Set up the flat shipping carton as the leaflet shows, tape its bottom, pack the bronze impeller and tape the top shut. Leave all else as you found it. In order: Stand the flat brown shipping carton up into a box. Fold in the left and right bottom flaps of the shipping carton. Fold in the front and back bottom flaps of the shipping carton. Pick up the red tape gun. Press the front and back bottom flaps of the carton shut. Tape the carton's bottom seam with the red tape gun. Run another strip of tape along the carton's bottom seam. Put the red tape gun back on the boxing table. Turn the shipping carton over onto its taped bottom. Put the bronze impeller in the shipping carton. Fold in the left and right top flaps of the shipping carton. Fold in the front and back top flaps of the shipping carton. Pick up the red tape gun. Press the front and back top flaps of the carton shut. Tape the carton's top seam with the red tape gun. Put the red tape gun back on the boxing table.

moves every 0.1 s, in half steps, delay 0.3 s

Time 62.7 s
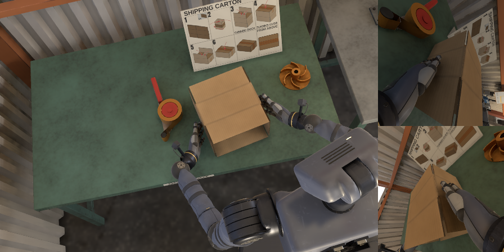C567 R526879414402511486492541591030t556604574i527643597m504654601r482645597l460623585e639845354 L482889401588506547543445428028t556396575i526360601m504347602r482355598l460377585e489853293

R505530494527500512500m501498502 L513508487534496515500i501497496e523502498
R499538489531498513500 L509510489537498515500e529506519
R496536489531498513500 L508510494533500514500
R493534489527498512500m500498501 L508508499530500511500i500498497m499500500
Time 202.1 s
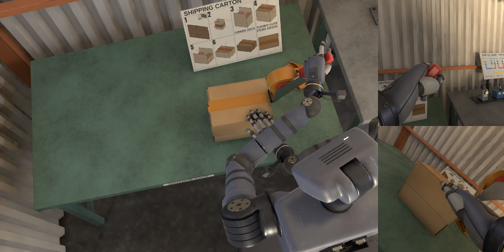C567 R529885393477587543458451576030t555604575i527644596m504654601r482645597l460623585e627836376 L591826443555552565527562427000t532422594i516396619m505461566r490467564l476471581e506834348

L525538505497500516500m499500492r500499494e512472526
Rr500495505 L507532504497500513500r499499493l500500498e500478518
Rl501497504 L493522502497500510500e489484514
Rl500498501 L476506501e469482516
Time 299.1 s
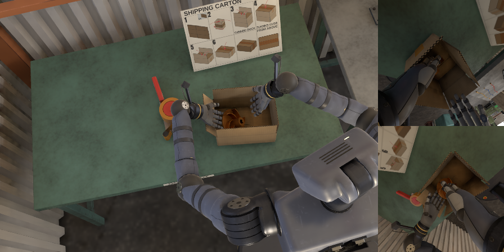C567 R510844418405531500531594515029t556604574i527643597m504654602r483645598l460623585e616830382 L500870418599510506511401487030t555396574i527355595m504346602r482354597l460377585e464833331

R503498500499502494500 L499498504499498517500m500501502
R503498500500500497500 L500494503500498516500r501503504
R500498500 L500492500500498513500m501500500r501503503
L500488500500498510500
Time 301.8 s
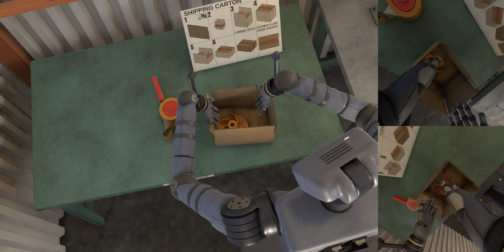C567 R512843418408539501539591515030t558603575i527642598m504653602r483644599l460623585e616827385 L500865420594534509535407489030t555396574i527356597m504347602r482357600l460377585e460830331

Rt449445512i499489505m500478506l506459460
Rt467471499i499495502m500489502r501495480l506489474
Rt488487497r500499493l504500492
Rt493494498i500499501r500501495l502501496
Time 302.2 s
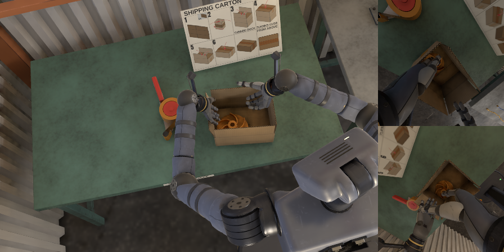C567 R512843418408539501539591515081t550518624i524611622m506617623r489544590l472548588e615827385 L500865420594534509535407489030t555396574i527356597m504347602r482358601l460377585e460830331

Rl501501497
Rt498505501i500490501m500494500 L500498500
Rt499513501i500484501m500487500 L500488500
Rt500514501m500487500 L500472500
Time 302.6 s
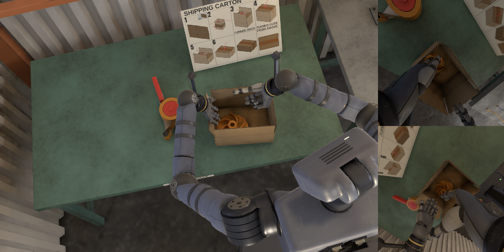C567 R512843418408539501539591515096t517489623i523606624m506606625r490540568l478538562e615827385 L500865420594534509535407489030t555396574i527356597m504347602r482358601l460377585e460830331

Ri500495500m500494500 L498446499
Rt500502499i500499500 L497424497500502500500
R498500499503496500500t500502500i500494500m500494500r500500498l501501498 L487412497
R498500499507490498500t500500499i500499500m500497500r500500499l501500499 L471412494502502501500
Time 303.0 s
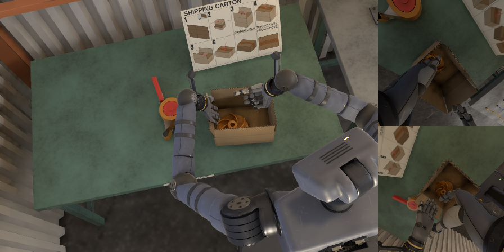C567 R512843418408539501539591515080t515498625i524592625m506595625r490540566l478539560e615827385 L500862420594534509535407489030t555396574i527356597m504347602r482358601l460377585e459829332

R497502500511484496500t500510500i500496500m500495500r500500499 L448426491503500503500
R496504502515478494500t501521499i499492501m500492500r500500497l500500498 L426440489503500503500
R494506501518472494500t500498499i500503500m500501500r500500501l500500501 L418454487502500504500
R493506502519470492500l500500501 L421464486503500505500
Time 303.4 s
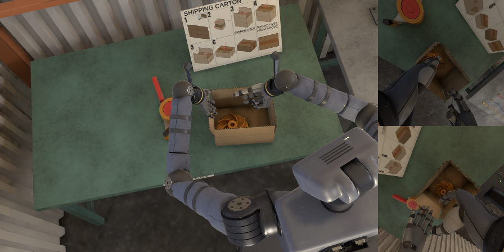C567 R512843417408540499539590518070t515503625i524587625m506590625r490540565l479539559e616827385 L497845419593535509535407488030t555396574i527356597m504347602r482358601l460377585e455824333

R493506502521470494500 L439474489
R494504501521468494500t500495500i500502500 L461484494502500501500
R494506501521468494500 L481494498
R493506502522468492500
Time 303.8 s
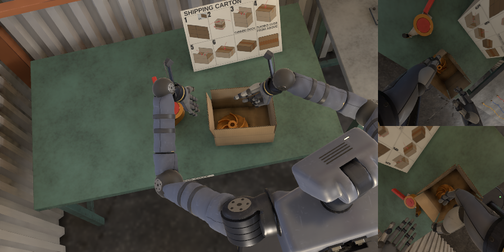C567 R511844418412545487538585536065t515508624i523588626m506589625r490540565l479539559e615824387 L480834417592537510539409486030t555396574i527356597m504347602r482358601l460377585e448817331

R494506501522468492500
R493504499521468494500
R493506499521470494500
R493506499521470494500e494480513
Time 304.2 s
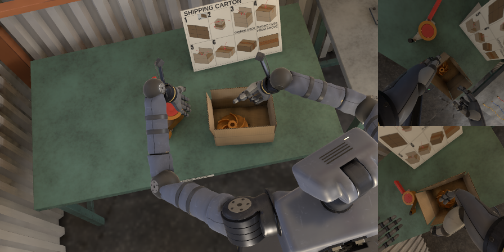C567 R510846417419553474531576557072t515503624i523591626m506591625r490540566l479539560e615821389 L475832416592538510539409486030t555396574i527356597m504347602r482358601l460377585e446816330

R492504501521468494500
R493504502521468494500
R493504499522468492500
R491506498522470492500
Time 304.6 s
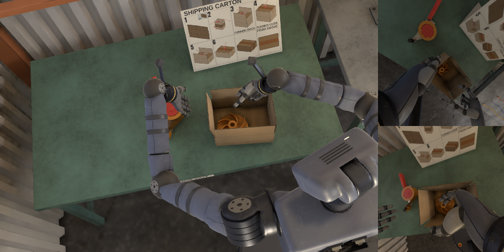C567 R509847417429561465519564574072t515503624i523591626m506591625r490540566l479539560e614818391 L475832416592538510539409486030t555396574i527356597m504347602r482358601l460377585e446816330

R491506498521470494500
R493506499521468494500
R494504498521468494500 L500498500
R494504498522470492500
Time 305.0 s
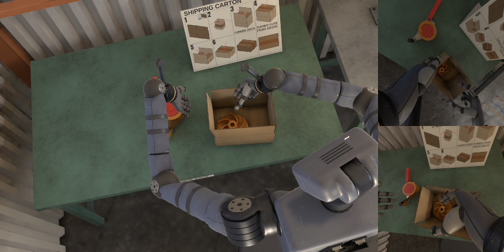C567 R507849417442571460503551586072t515503624i523591626m506591625r490540566l479539560e612815393 L475832416592538510539409486030t555396574i527356597m504347602r482358601l460377585e446816330

R491506498522470492500
R491506498521468494500
R491506498521468494500
R493504496521468494500
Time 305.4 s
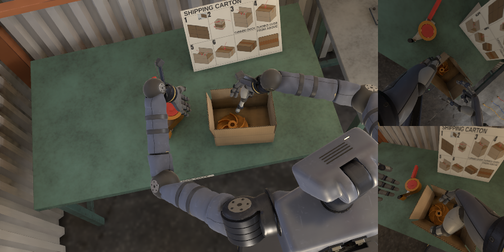C567 R506850417456580460485537591072t515503624i523591626m506591625r490540566l479539560e610812395 L475832416592538510539409486030t555396574i527356597m504347602r482358601l460377585e446816330

R493506496521470494500e491482508
R493506496521470494500
R493506496522468492500
R493506496522468492500
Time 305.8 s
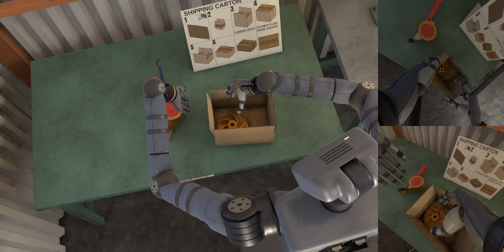C567 R505852416470588464464525590072t515503624i523591626m506591625r490540566l479539560e608810396 L475832416592538510539409486030t555396574i527356597m504347602r482358601l460377585e446816330

R493506496521468494500
R494506495521470494500
R494506495521470494500
R493506496521468494500
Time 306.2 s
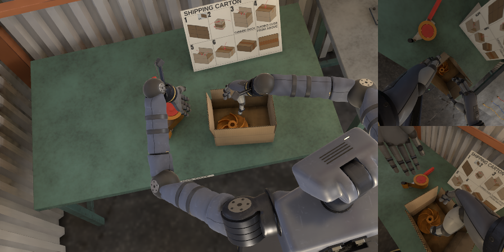C567 R504854416482595473445513582072t515503624i523591626m506591625r490540566l479539560e606807397 L475832416592538510539409486030t555396574i527356597m504347602r482358601l460377585e446815330

R493506496519468492500
R494508495519470492500
R495516496518474494500
R495526496517478496500
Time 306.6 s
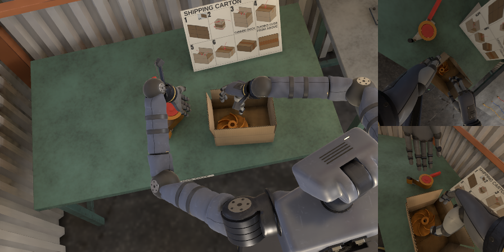C567 R503855416492599485428505569072t515503624i523591626m506591625r490540566l479539560e605805398 L475832416592538510539409486030t555396574i527356597m504347602r482358601l460377585e446815330

R497544497511484496500
R500558497506490499500e494518492
R501570498503496500500
R500574500
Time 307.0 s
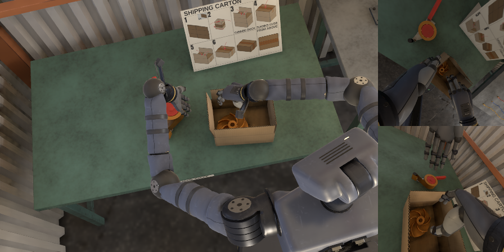C567 R502859415499600497415501553072t515503624i523591626m506591625r490540566l479539560e603804398 L475832416592538510539409486030t555396574i527356597m504347602r482358601l460377585e446815330

R500578500
R500574500
R501568498
R501556498
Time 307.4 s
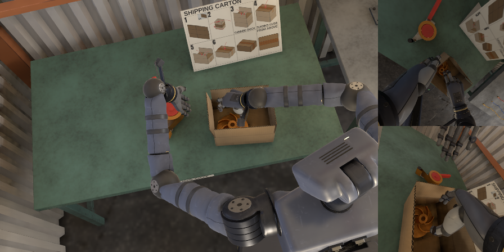C567 R501873415501600500413501549072t515503624i523591626m506591625r490540566l479539560e601810395 L475832416592538510539409486030t555396574i527356597m504347602r482358601l460377585e446816330

R501540498
R502524501
R500510500
hold
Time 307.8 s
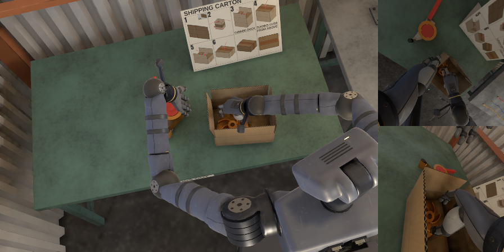C567 R501888415501600500413501549072t515503624i523591626m506591625r490540566l479539560e599817390 L475832416592538510539409486030t555396574i527356597m504347602r482358601l460377585e446816331

hold
R500500500t500502500m500499500
R500510500t500506500i500496500m500495500
R500522500
R500536500t500505500i500496500m500495500e488508490
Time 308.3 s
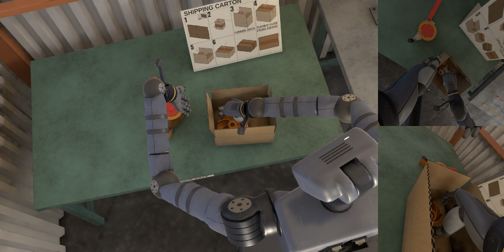C567 R501891415500600500413500550072t515503624i523591626m506591625r490540566l479539560e598818389 L475832416592538510539409486030t555396574i527356597m504347602r482358601l460377585e446816330

R501546498t500505500i500496500m500495500e485512487
R501544498i500496500m500495500
R500536500t500504500i500496500m500495500
R500526500t500504500i500496500m500495500
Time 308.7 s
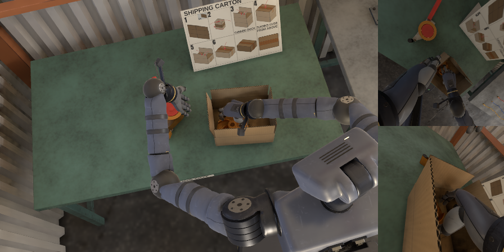C567 R501895415500600500413500549062t515509624i523587626m506586625r490540566l479539560e596819388 L475832416592538510539409486030t555396574i527356597m504347602r482358601l460377585e446816330

R501520498t500504500i500495500m500495500
Rt500504500i500495500m500495500
Rt500504500i500495500m500495500
Rt500504500i500495500m500496500
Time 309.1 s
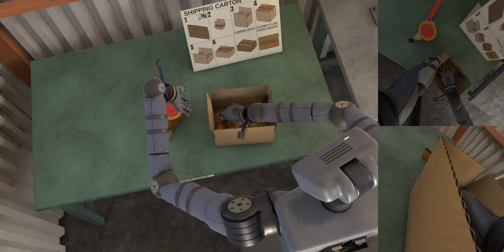C567 R501903415500600500413500550052t515514624i523582626m506580625r490540566l479539560e593822385 L475832416592538510539409486030t555396574i527356597m504347602r482358601l460377585e446816331

Rt500504500i500495500m500496500
Rt500504500i500495500m500496500
Rt500504500i500494500m500496500
Rt500504500i500494500m500496500
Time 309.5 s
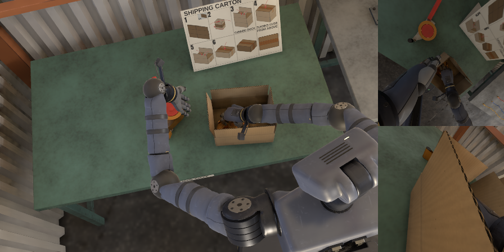C567 R501904415500600500413500550041t515518624i523576626m506574625r490540566l479539560e593823384 L475832416592538510539409486030t555396574i527356597m504347602r482357601l460377585e446816331

Rt500499500i500494500m500496500
Rt500502500i500498500m501500500
Rt501513497i499493498m500496498r500500498l500500499
Rt502525493i499489496m500491496r500500497l501500497
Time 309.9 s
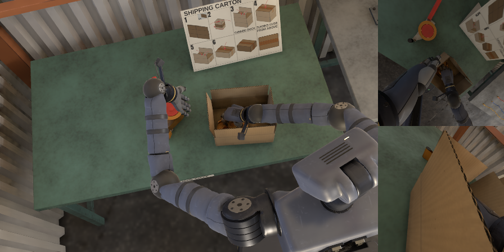C567 R501904415500600500413500550033t515520625i524569626m506568625r490540566l479539560e593823384 L475832416592538510539409486030t555396574i527356597m504347602r482357601l460377585e446816331

Rt502530490i498485495m499488495
R500500500t502528491r500500497l501501497
Ri498484496m499487496r500500497l501500497
hold
Rt503528491m500488496r500500497l500500498
R500496500
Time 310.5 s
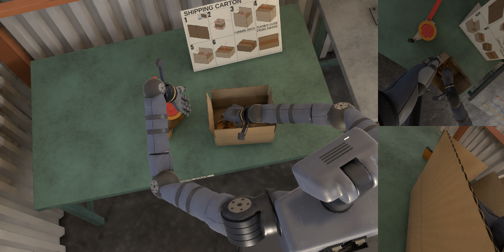C567 R502905415500600500413500550029t515524624i524569625m506568624r490540562l479539556e593823384 L475832416592538510539409486030t555396574i527356597m504347602r482357601l460377585e446816331

R502492501r500501497l500500498
R503488503
R507484504r500501498l500501498
R513482506500502500500
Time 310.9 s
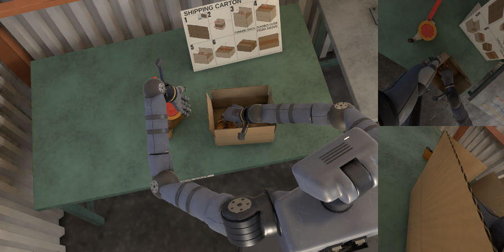C567 R502904415500600500413500550029t515524624i524568626m506567625r490540559l479540554e593823384 L475832416592538510539409486030t555396574i527356597m504347602r482357600l460377585e446816331

R521484509499504502500
R528482510499504502500r499501499l500501499
R530484511500504500500
R528488510502504501500
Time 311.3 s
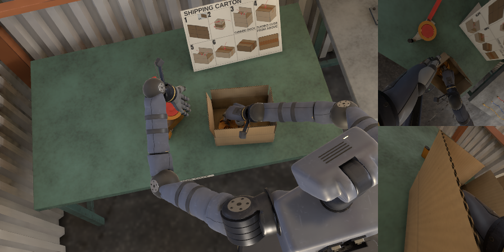C567 R504903416501600500414501550029t515524624i525568626m506568625r490541557l478540552e595823385 L475832417592538510539409486030t555396574i527356597m504347602r482357600l460377585e446816331

R524496509502504501500
R516502503
R507502501
R503502500
